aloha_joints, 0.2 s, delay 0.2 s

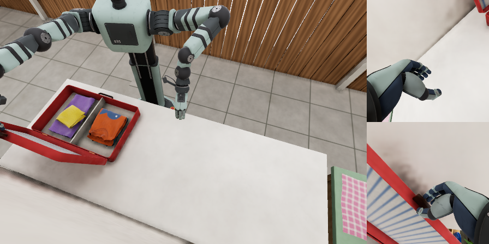R joints 115 10 13 18 39 -55 -31, 705 -346 436, -5 2 -100, 96 -29 -6, 27, tips 12 20 104, 18 59 106, 3 59 105, -11 60 102. L joints 145 63 30 123 48 15 -39, 474 313 278, 0 0 -100, -100 -1 0, 44, tips 13 -11 104, 18 -68 105, 3 -68 105, -10 -68 102. Torso joints 840. Base. Camera 972 368 1082, -48 -3 -87, -6 100 0
[2.539, 1.099, 0.522, 2.151, 0.833, 0.258, -0.689, 0.55, 0.013, -0.011, 0.104, 0.018, -0.068, 0.105, 0.003, -0.068, 0.105, -0.010, -0.068, 0.102, 2.002, 0.173, 0.235, 0.320, 0.674, -0.965, -0.549, 0.34, 0.012, 0.020, 0.104, 0.018, 0.059, 0.106, 0.003, 0.059, 0.105, -0.011, 0.060, 0.102, 0.840, 0.000, 0.000, 0.000]

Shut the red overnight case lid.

[2.539, 1.099, 0.522, 2.151, 0.833, 0.258, -0.689, 0.55, 0.013, -0.011, 0.104, 0.018, -0.068, 0.106, 0.003, -0.067, 0.105, -0.010, -0.069, 0.102, 2.001, 0.173, 0.235, 0.320, 0.673, -0.966, -0.548, 0.13, 0.013, 0.028, 0.105, 0.018, 0.049, 0.106, 0.003, 0.051, 0.105, -0.011, 0.049, 0.102, 0.840, 0.000, 0.000, 0.000]
